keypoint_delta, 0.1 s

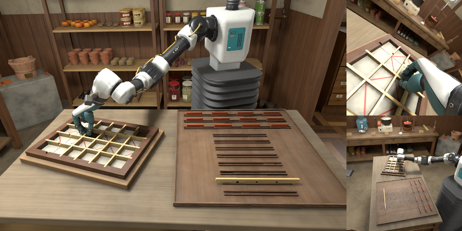R -335 490 745, 0 100 -6, -98 1 19, 0, tips 16 40 124, 21 57 125, 4 55 123, -9 38 59, -21 38 55. Base. Camera 531, -1 50 87, 100 3 0

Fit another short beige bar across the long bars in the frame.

R500501500509500499491500503t501495499i499504500m501505500r500500500l501500500 B500500500
